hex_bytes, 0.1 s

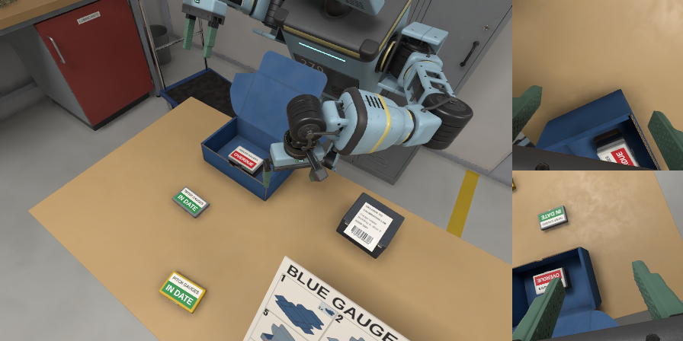R -146 399 720, -25 87 -41, -74 10 67, 70. L 99 579 430, -3 100 4, -98 -2 -20, 110. Base. Camera 712, 2 79 62, 100 -3 0

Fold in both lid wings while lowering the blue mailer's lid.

76081982B89F6DF91F5D180C7A97DA7C277A7B9000800800800
